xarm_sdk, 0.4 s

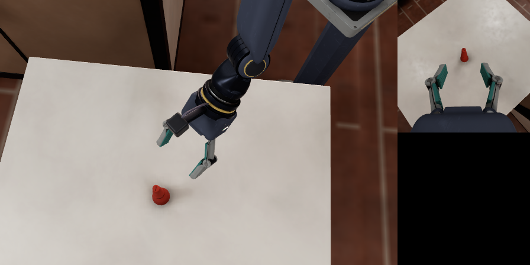R 593 53 957, 64 7 -77, 11 -99 0, 72. Camera 671 196 1600, -20 -23 -95, -78 63 1
arm.set_servo_cartesian([592.8, 53.1, 956.6, 179.9, -40.0, 6.5])
arm.set_gripper_position(639)

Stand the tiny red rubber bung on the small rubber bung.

arm.set_servo_cartesian([575.7, 50.6, 971.5, 179.9, -39.9, 6.4])
arm.set_gripper_position(850)
